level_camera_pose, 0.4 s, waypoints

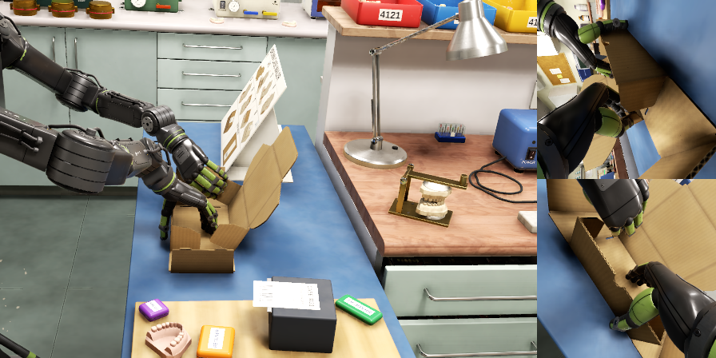R -128 760 1308, 1 100 -4, 85 1 52, 86, tips 15 -3 124, 21 97 125, 4 98 125, -13 98 122, -28 98 105. L -72 733 1454, 76 65 10, -13 0 99, 0, tips 13 -39 124, 27 -50 125, 4 -52 124, -13 -51 121, -28 -50 109. Base. Camera 778, 3 43 90, 100 -8 0
R468690577501600496585501552086t500500500i500500500m500500500r500500500l500500500 L482683613576565510487500599000t500500500i500500500m500500500r500500500l500500500 B500500500

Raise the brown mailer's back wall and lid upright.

R467695576495600493585508552091i501501500m502511501 L481686614574567510487500599000t511467483i493515493m500505498r501504498
